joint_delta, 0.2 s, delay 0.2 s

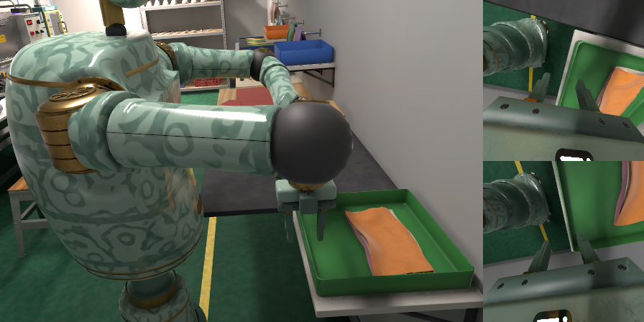R joints 97 27 -113 114 -119 82 -26, 369 -94 110, -1 0 -100, 100 0 -1, 50. L joints 85 30 -100 115 107 -96 26, 368 94 110, 0 0 -100, 100 0 0, 50. Torso joints 437. Base. Camera 265 -741 583, -2 91 -42, 100 -1 -7

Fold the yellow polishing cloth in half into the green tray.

R500498500500499500502500 L499502500501499501499500 B498510500
